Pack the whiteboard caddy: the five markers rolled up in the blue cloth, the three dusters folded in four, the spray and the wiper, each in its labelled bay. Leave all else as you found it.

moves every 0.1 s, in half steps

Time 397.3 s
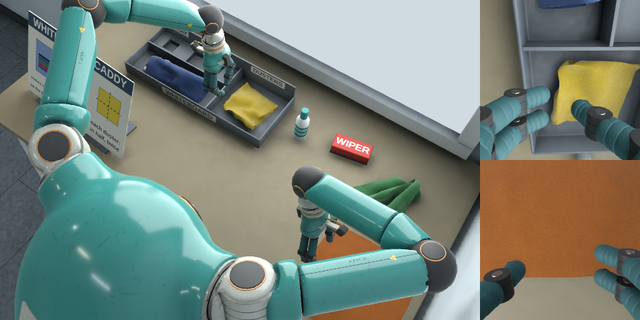C558 R560796373523594475440493420059t500461646i512537647m488537647e592721334 L498784490515599495560495580018t500518645i512483646m488483647e423700470

hold
R503510497
R503522495
R502532490
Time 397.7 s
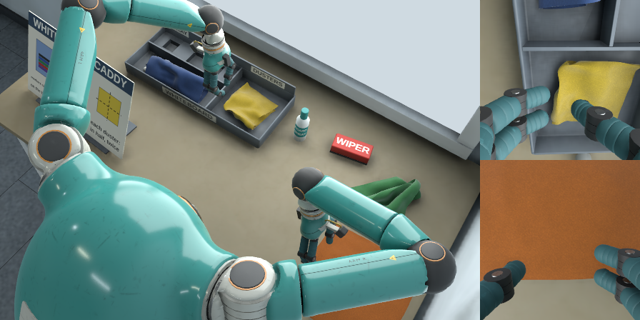C558 R560799372523594474440493420059t500461646i512537647m488537647e592722334 L498784490515599495560495580018t500518645i512483646m488483647e423700470

R502538490
R502536492
R501530496
R500526498
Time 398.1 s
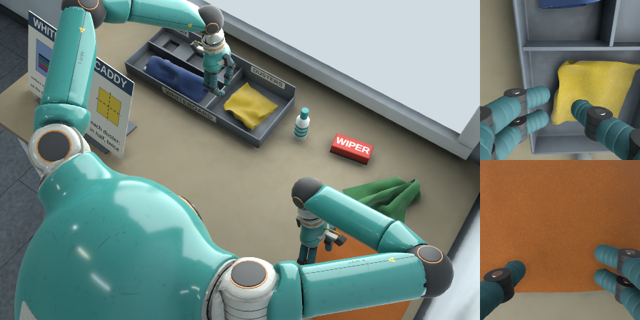C558 R561806371523594474440493420059t500461646i512537647m488537647e593726334 L498784490515599495560495580018t500518645i512483646m488483647e423700470

R500522500
R500518500
R500514500
R500510500
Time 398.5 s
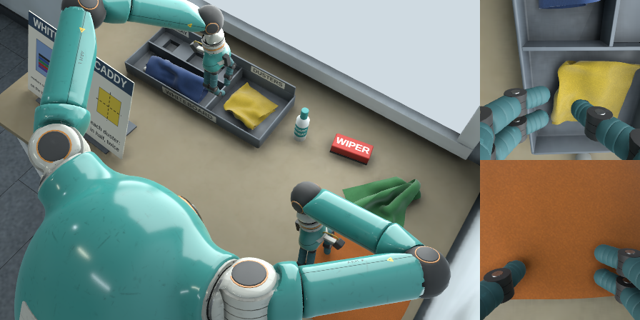C558 R561810371524594474440493420059t500462646i512537647m488537647e592729334 L498784490515599495560495580018t500518645i512483646m488483647e423700470

R500506500t500499500
hold
Rt500498500
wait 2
R495504505t500497501m500501500
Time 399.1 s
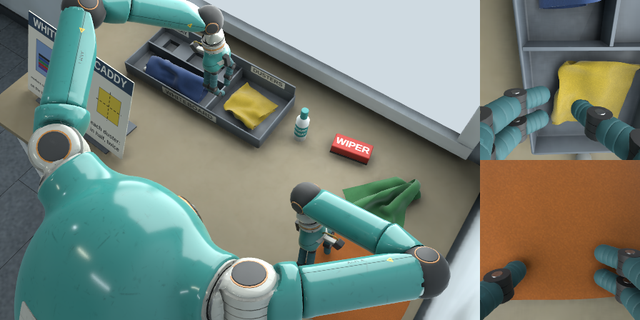C558 R561810371524594474440494421058t500462645i512537647m488538647e592729334 L498784490515599495560495580018t500518645i512483646m488483647e423700470

R487504509
R478504515
R470504520
R467504525t500498500
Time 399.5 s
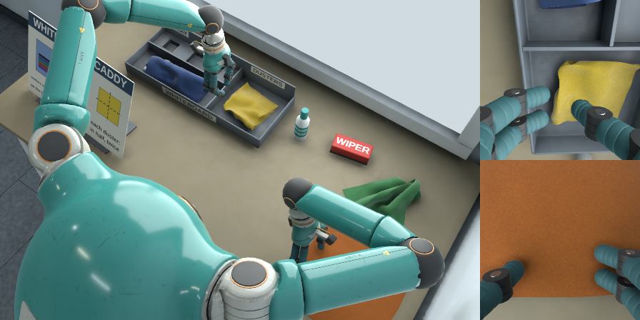C558 R556810374524594475439494421060t500460646i512537647m488538647e591731339 L498784490515599495560495580018t500518645i512483646m488483647e423700470

R465504526e489508547
R460504527t500499500
R458504529
R457504531
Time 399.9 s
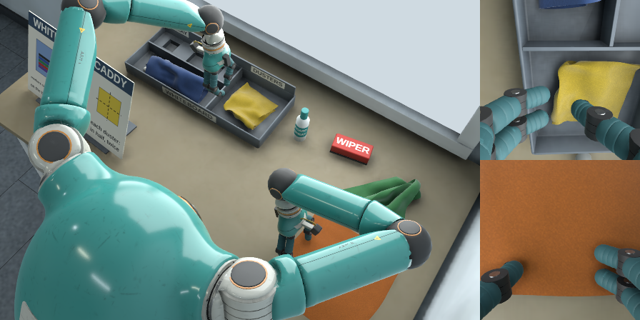C558 R548810380524594475439494421061t500459645i512537647m488538647e588733350 L498784490515599495560495580018t500518645i512483646m488483647e423700470

R457504531500498502500
R455504532t500501500
R453504534
R450504535
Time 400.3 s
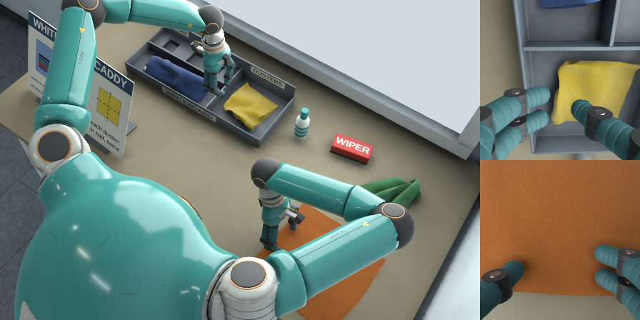C558 R538811387524594475440494420061t500460645i512537647m488538647e583736361 L498784490514599495560495580018t500518645i512483646m488483647e423700470

R448502537m500499500
R447502539t500501501
R445504540
R440504541
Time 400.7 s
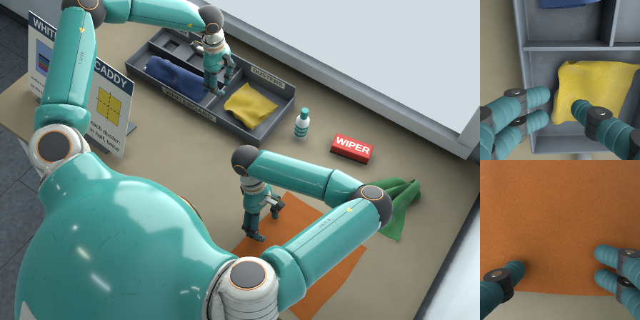C558 R527810396524594475440494420059t500461646i512537647m488538647e575739372 L498784490514599496560495580018t500518645i512483646m488483647e423700470

R439504540
R438504542
R435504546
R433504547t500499500e436504552
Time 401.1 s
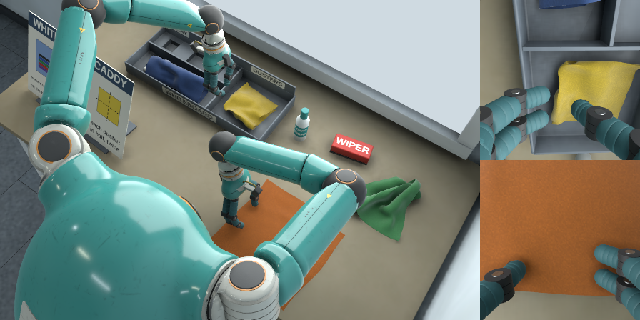C558 R514810406524594474440494420059t500462646i512537647m488538647e564742383 L498784490514599495560495580018t500518645i512483646m488483647e423700470

R433504547500500500500
R445504540
R458504529
R478504515
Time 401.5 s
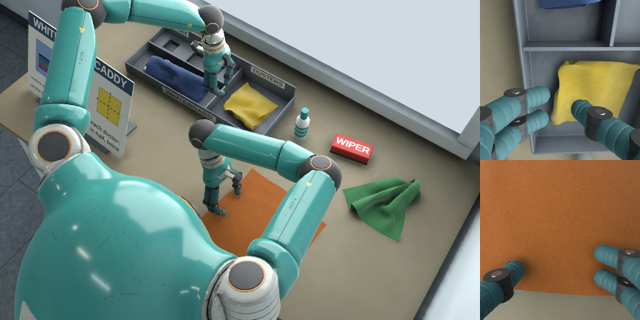C558 R503811413524594474440494420060t500461646i512537647m488538646e551742392 L498784490514599495560495580018t500518645i512483646m488483647e423700470

R491504504m500501501
Rt500499500
hold
R500502500t500504500i500495500m500496500 Lt500504500i500495500m500496500
R500496500t500512500i500488500m500488500 L499500496501500502500t500508500i500492500m500492500
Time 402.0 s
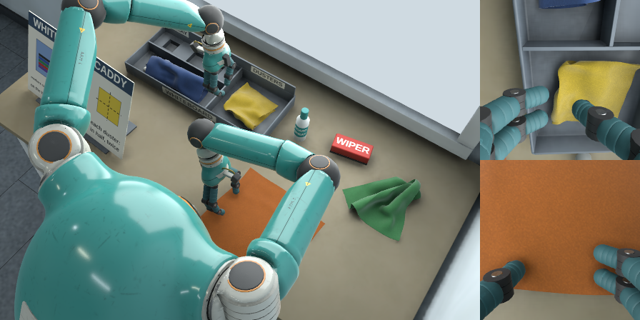C558 R503810414524594474440493420056t500462646i512535647m488536647e551742392 L498784490514599496560495580022t500520645i512481646m488481646e423700470

R500488500501500502500t500512500 L500498490
R503478497503500503500t500506499i500495499m500496499 L500494482500500502500
R507472496503500503500t500516495i500487496m500488497e515468498 L501494471i500498500
R507470496503500503500t500504499i500496499m500497499e515454499 L500496465500500502500
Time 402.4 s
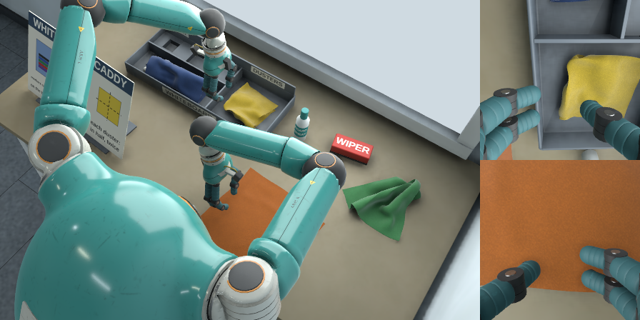C558 R503805413522595477440494420028t500478643i512522645m488523645e553739391 L498783485513599496560496580034t500526645i512475647m488475647e423699470

R510472494503500503500t500510498i500492499m500492499e518462494 L502498459499500504500e508482494
R513476489505500505500t500495503i500504502m500503502 L504502450501500504500
R518476486507500506500t500495502m500503501 L507502440501500504500
R529476476507500506500 L507504432501500506500
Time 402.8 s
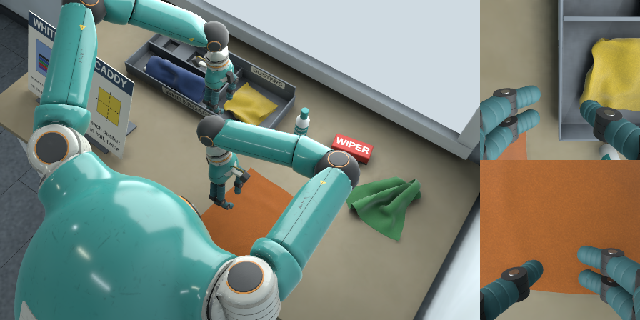C558 R507800410519596481440496420031t500476645i512524647m488524646e559732389 L499783473510599496560497580034t500526645i512475647m488475647e425695468

R541476469508502508500 L507504423
R551478459508502508500 L508504418499500504500
R559480453508500508500 L510506416499500504500
R561482451510500509500 L510506416501500504500e541480483
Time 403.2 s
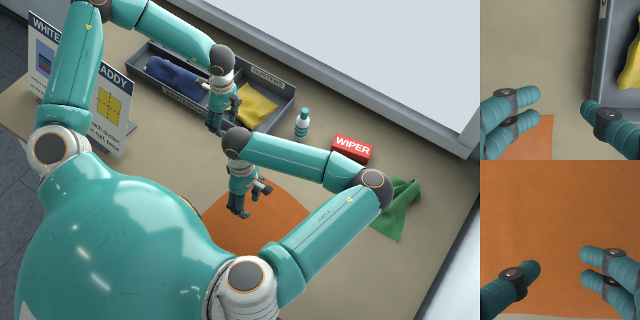C558 R518795401513599488440498420033t500474645i512525647m488525646e573729376 L501784455507600497560499580034t500526645i512475647m488475647e431692466

R561484451510500509500 L506506419501500504500e544478480
R559488453508500508500 L505506423501500504500
R554490458506500508500 L503508429501500504500
R546494462504500507500e537498416 L500510432
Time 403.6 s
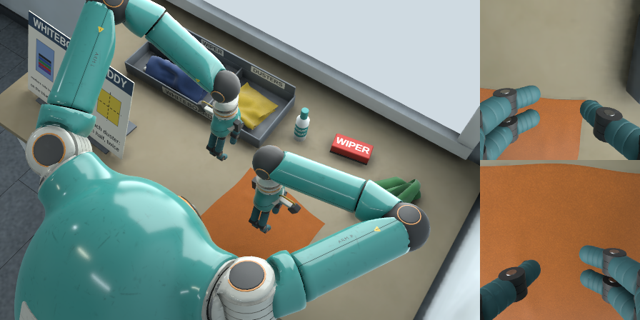C558 R531792391507600495440500420033t500474645i512525647m488525646e586726356 L502786438503600498560499580034t500526645i512475647m488475647e440687462

R544496465503500505500 L502508435500500502500
R541498467503500505500 L500510434501500504500
R541496467503500505500 L499512436
R539496468503500505500 L499512438501500502500
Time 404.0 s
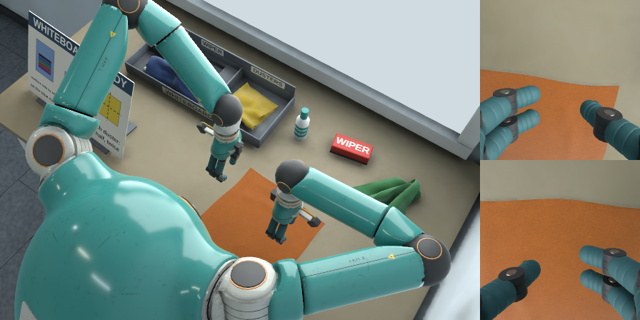C558 R540792384503600498440500420033t500474645i512525647m488525646e592724338 L502788424501600499560500580034t500526645i512475647m488475647e449686457

R536498470503500505500 L498512442501500502500
R529500476503500505500 L497510452501500502500
R520500484 L498508467
R510500492 L498504483
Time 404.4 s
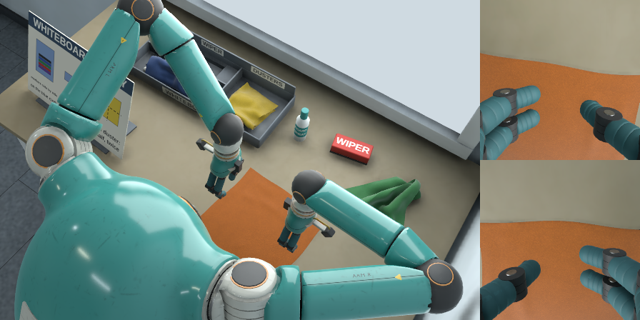C558 R545791379500600500440500420033t500474645i512525647m488525646e593722326 L502790415500600500560500580034t500526645i512475647m488475647e457685453

hold
L500500500500500500500
hold
R500502500 L502502500
R497514495502502500500 L500516498500502500500e512504495
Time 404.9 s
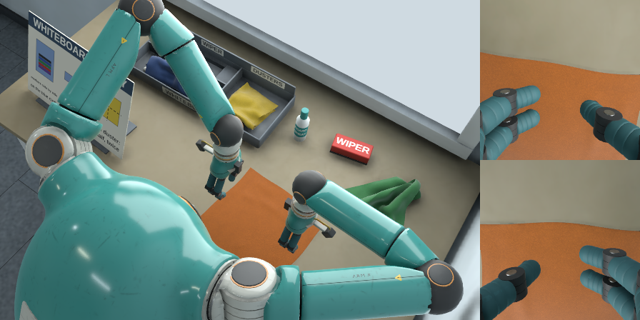C558 R545792379501600500440500420033t500474645i512525647m488525646e593722325 L502790415500600500560500580034t500526645i512475647m488475647e458685452

R493532488501506502500 L499534496500504500500
R488546483500508500500 L497550495500506500500
R488554483500508500500 L498558493500508500500
R491550487500506500500 L497554495500508500500
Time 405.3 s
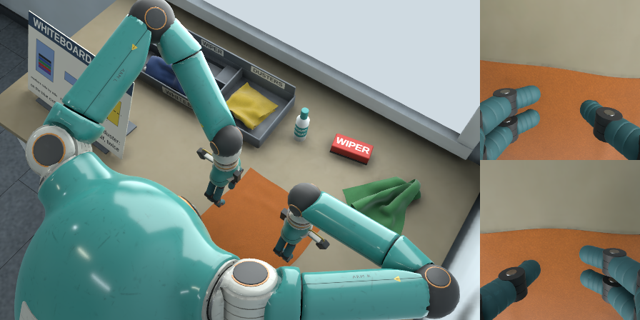C558 R543801376500600500436500423033t500474645i512525647m488525646e593727325 L501800414500600500563500577034t500526645i512475647m488475647e463691452

R494542490500506500500 L499544496500506500500
R497534495 L500534500500504500500
R499528498 L500528500
R500524500 L500524500
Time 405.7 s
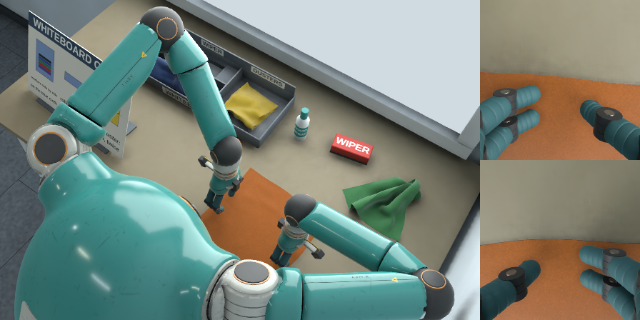C558 R542809374500600500434500425033t500474645i512525647m488525646e593732325 L501809413500600500566500575034t500526645i512475647m488475647e467697452

R500518502 L500518500e509508496
R500510500 L500512500
R500504500
hold
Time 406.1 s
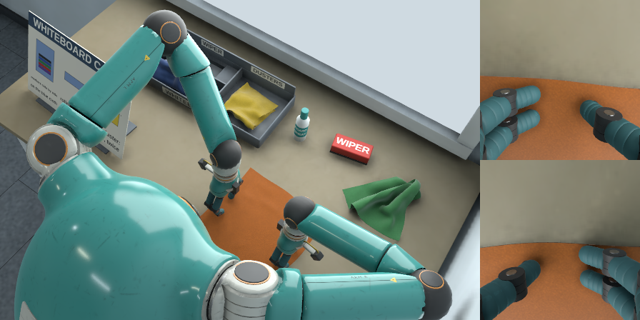C558 R542811375500600500434500425033t500474645i512524646m488525646e593734325 L501811413500600500566500575034t500526645i512475646m488475646e468698451

hold
Rt500505500i500496500m500496500 Lt500496500i500504500m500505500
hold
Rt500505500 Li500504500
Rt500505500i500496501m500496501 Lt500496500i500504500m500505500
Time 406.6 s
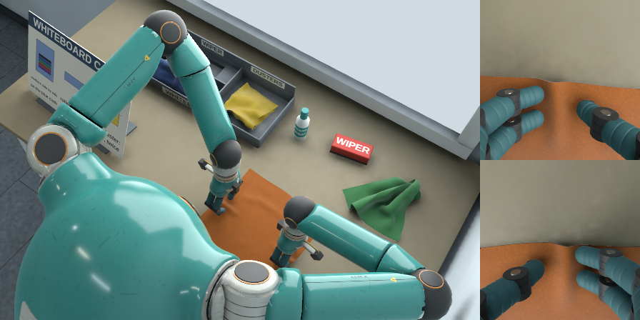C558 R542811375500600500434500425026t500478645i512521646m488522646e593734325 L501811413500600500566500575027t500523645i512479646m488479646e468698451

R500504498t500505500i500496501m500496501 Li500504500
Rt500505500m500496500 Lt500496500m500504500
Rt500505500i500495500m500495500 Lt500497501i500504501m500504501
Rt500505500i500495500m500495500 Lt500497501m500504501
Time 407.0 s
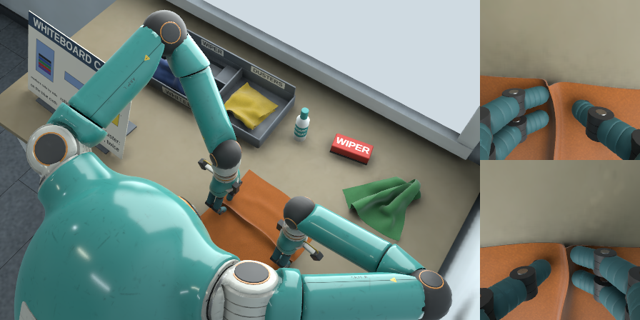C558 R542811375500600500434500425016t500484646i512516646m488517646e593734325 L501811413500600500566500575018t500518645i512483646m488483646e468698451

Rt500505500 Lt500496500i500504500m500505500
Rt500505500i500496500m500496500 Lt500495500i500505500m500506500
Rt500505500i500496500m500496500 Lt500495500i500505500m500506500
Rt500505500m500496500 Lt500496500i500504500m500505500
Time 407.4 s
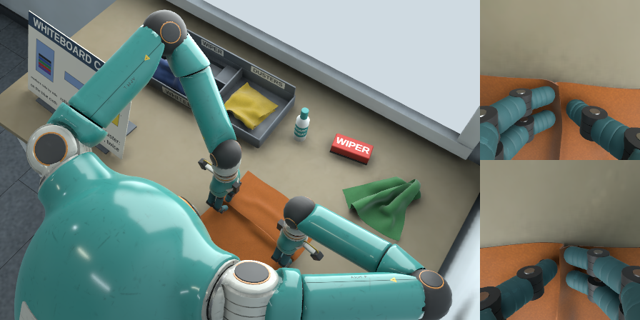C558 R542811375500600500434500425005t500489646i512511646m488512646e593734325 L501811413500600500566500575007t500513645i512488646m488490647e468698451

Rt500505500i500496501m500496501 Lt500496500i500504500m500505500
Rt500505499i500496500m500496500 Lt500496500i500504500m500505500
Rt500506499i500495500m500495500 Lt500496500i500505500m500506500
Rt500502499i500494499m500494499 Lt500495500i500505500m500506499
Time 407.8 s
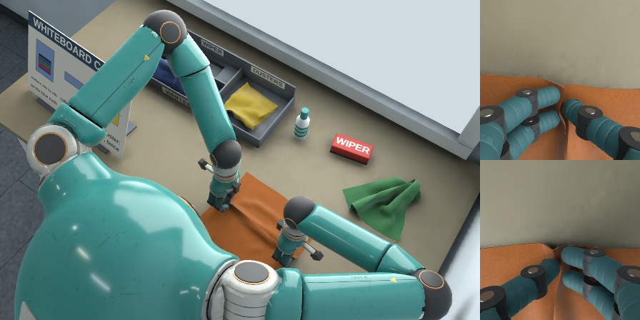C558 R542811375500600500434500425001t500491646i512509647m488509647e593734325 L501811413500600500566500575001t500511646i512492647m488493647e468698451

Ri500499499m500494499 Lt500499500i500505500m500501499
Rm500493499 Lt500500499i500506500
Rt500507497i500495498m500495498 Li500507499
Rt500517492i500487495m500489494 Lt500488495i500507496m500510496
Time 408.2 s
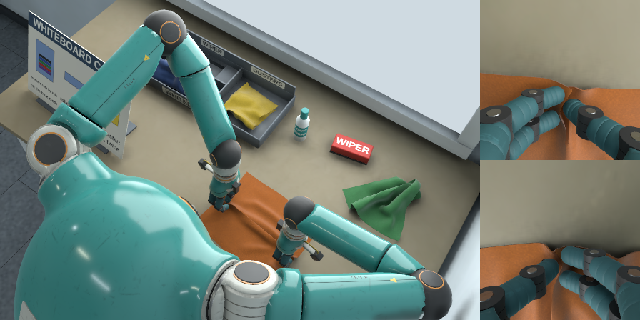C558 R542811375500600500434500425000t500491646i512509647m488506647e593734325 L501811413500600500566500575000t500512646i512496647m488493647e468698451

Rt500525485i500480491m500482490 Lt500478489i500513492m500517492
Rt500528483i500479490m500480489 Lt500471484i500519489m500522489
Rt500526484
hold
Lt500474485
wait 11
R502500499 L498502501
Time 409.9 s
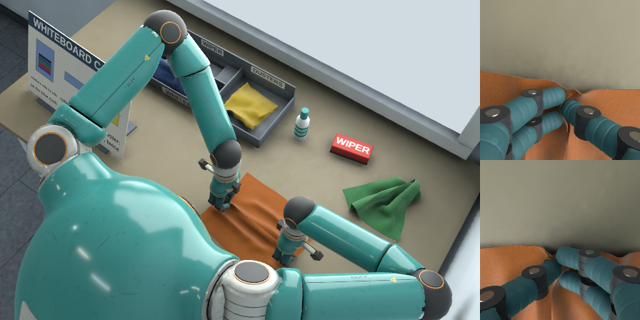C558 R542811375500600500434500425000t500493645i512505646m488506646e593734325 L501811413500600500566500575000t500509645i512496646m488496646e468698451

R502496499 L498498501
R502492500 L498490501
R504486501i500483491 L500484502
R502482500 L500482500
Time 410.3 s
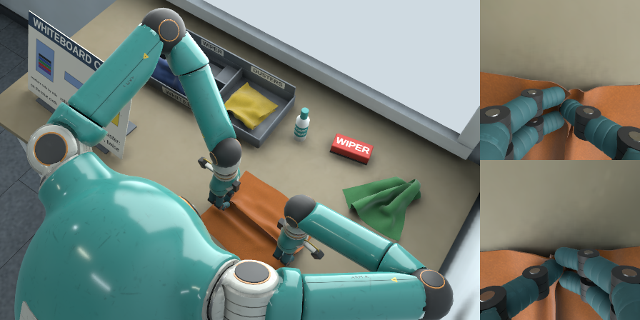C558 R542809375500600500434500425000t500494645i512504645m488506646e593733325 L501809413500600500566500575000t500509645i512496646m488497646e467697451

R501482502 L500484500
R501484502 L500484502
R501484502e502482500 L500484502
R502486500 L500486500
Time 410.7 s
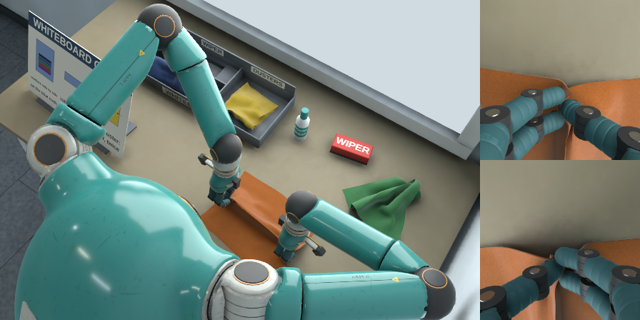C558 R542805376500600500434500425000t500494645i512504645m488506646e593730325 L501805413500600500566500575000t500509645i512496646m488497646e466694452

R502490500 L500492500
L500496500
hold
hold
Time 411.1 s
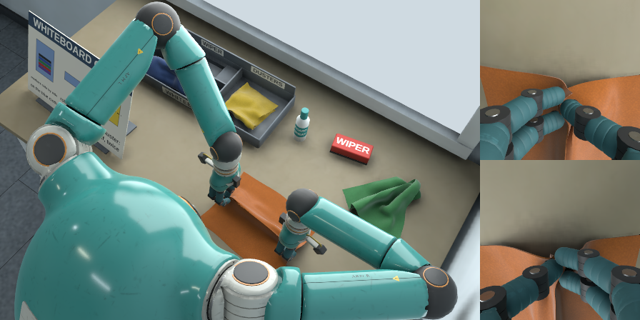C558 R543804376500600500434500425000t500494645i512504645m488506646e593728325 L501804413500600500566500575000t500509645i512496646m488497646e465693452

hold
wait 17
R503490503498500501500 L500490502498498501500
R506480508498498501500 L500480502
R508468510495496503500 L498468500497496503500
